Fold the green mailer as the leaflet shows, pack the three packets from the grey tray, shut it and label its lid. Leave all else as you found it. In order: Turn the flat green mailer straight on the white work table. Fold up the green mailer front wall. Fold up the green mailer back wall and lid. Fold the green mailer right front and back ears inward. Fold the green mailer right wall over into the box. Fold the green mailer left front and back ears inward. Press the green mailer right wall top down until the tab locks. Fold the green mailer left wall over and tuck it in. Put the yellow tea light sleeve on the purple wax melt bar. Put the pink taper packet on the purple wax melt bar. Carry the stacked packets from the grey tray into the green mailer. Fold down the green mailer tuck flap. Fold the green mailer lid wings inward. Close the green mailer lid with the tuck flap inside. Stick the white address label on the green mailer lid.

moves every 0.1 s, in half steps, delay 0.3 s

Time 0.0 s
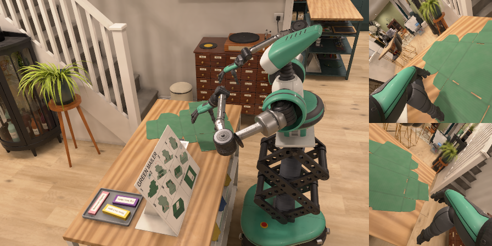C534 R558726704500600501405500530096t515488623i521606624m504606625r487607622l472604602e661647699 L513738612500600500595500470096t515512623i521394624m504394625r487393622l472396602e531710520

hold
B498498500
B494492501
B489484502
B483476503
B478470504
B474465505
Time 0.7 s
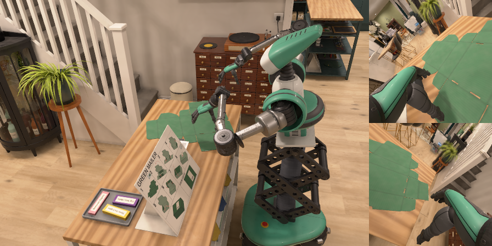C534 R559726705500600501405500530096t515488623i521606624m504606625r487607622l472604602e662647699 L515739613500600501595500470096t515512623i521394624m504394625r487393622l472396602e533710521

B472462505
B471460505
B472461505
B473463505
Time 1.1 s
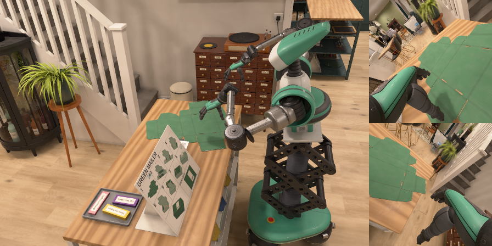C534 R571726714500600501404500529096t515488623i521606624m504606625r487607622l472604602e672647708 L527738621500600500596500471096t515512623i521394624m504394625r487393622l472396602e544710528

B476467504
B480472503
B486480502
B491488502
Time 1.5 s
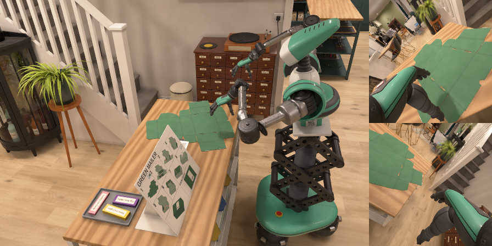C534 R585726725500600501404500527096t515488623i521606624m504606625r487607622l472604602e686647720 L543738631500600500596500472096t515512623i521394624m504394625r487393622l472396602e561710539

hold
hold
hold
hold
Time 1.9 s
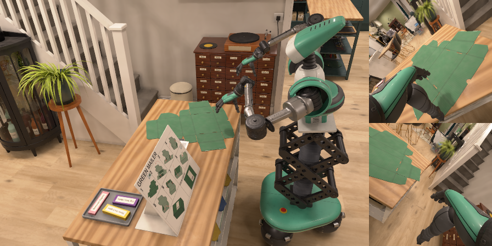C534 R592726730500600501404499527096t515488623i521606624m504606625r487607622l472604602e694647727 L550738637499600500596501473096t515512623i521394624m504394625r487393622l472396602e570710545

hold
hold
Lt500502500i500497499m500499500
Lt500508496i500490495m500494497r500497499l500499499
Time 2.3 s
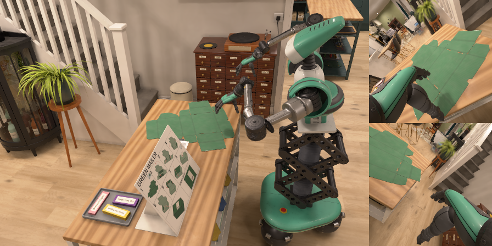C534 R591726729500600501404500527096t515488623i521606624m504606625r487607622l472604602e694647727 L549738636500600500596500473096t515512623i521394624m504394625r487393622l472396602e570710545

Lt500516491i500483489m500487492r500490494l499494496
Lt501519487i500480485m500480486r500486491l498487490
Lt502516488i500485488m500486489r500481485l498484486
Lt499509492i500492492m500491492r500486489l498486486
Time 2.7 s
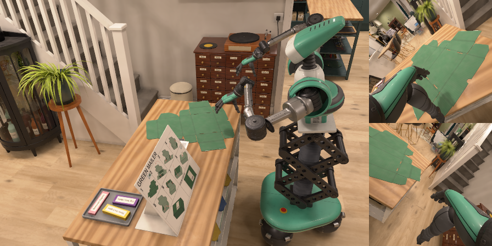C534 R591726729500600501404500527096t515488623i521606624m504606625r487607622l472604602e694647727 L549738636500600500596500473096t515518620i521389622m504390623r487391621l472396602e570710545

Lm500495495l499491490
Lt497501499r500497497
Lt500500499m500498499r500499499l499497496
Rt500498500i500503499m500501500
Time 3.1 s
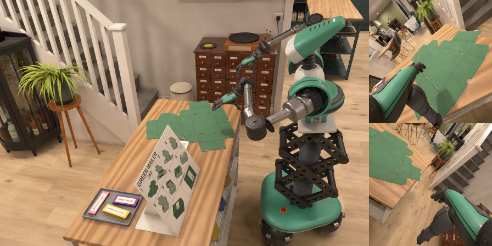C534 R591726729500600501404500527096t515488623i521606624m504606625r487607622l472604602e694647727 L549738636500600500596500473096t515536607i521371608m504372610r487371606l470379589e570710545

Rt500492496i500510495m500506497r500503499l500501499 Ll499497497
Rt499485491i500515491m500514491r500509495l499506496
Rt502481487i500519487m500516489r500518488l498513490
Rt504484487i500517486m500516487r500519486l498516486
Rt502491492l498514486
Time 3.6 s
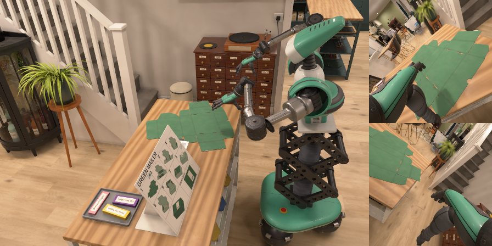C534 R591726729500600501404500527096t515485622i521609623m504608625r487607621l472604602e694647727 L549738636500600500596500473096t515536606i521370607m504369608r487369604l470377586e570710545

Rt498496496m500506495r500507494l499509490
Rm500503498
Rl499504496
R499498501l499503496
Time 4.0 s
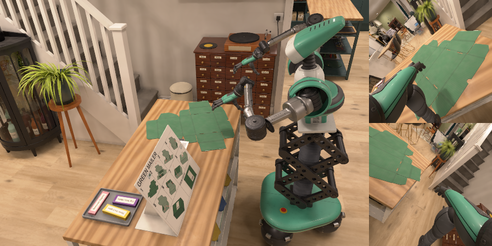C534 R591726729500600501404500527096t518465607i521628609m504628610r487628607l470619591e694647727 L549738636500600500596500473096t515536606i521370607m504369608r487369604l469375583e570710545

R496496504501500501500
R490494510501498504500e501514510
R482492516503498506500e501526518
R475488523501498507500e499536525
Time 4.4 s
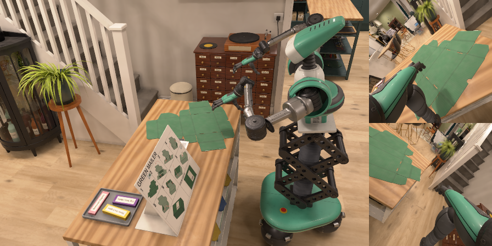C534 R591726729500600501404500527096t515463606i521630607m504630608r487631605l469624584e694647727 L549738636500600500596500473096t515536606i521370607m504369608r487369604l469375583e570710545

R468484530503498509500e496542528
R462482535504496510500e495550532
R456482541505496512500e490560536
R453482546505498512500e486568538
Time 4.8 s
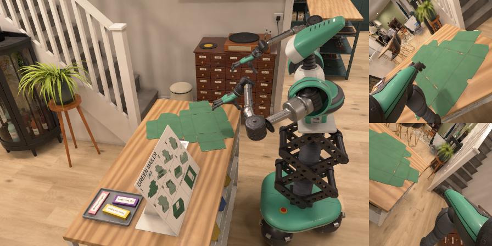C534 R588724733496600502403496526096t515463606i521630607m504630608r487631605l469625583e694651731 L549738636500600500596500473096t515536606i521370607m504369608r487369604l469375583e570710545

R450486549504498513500e480576537
R446488550504500513500e473582536
R442494552504500513500e461590534
R439500549504500510500e451592529
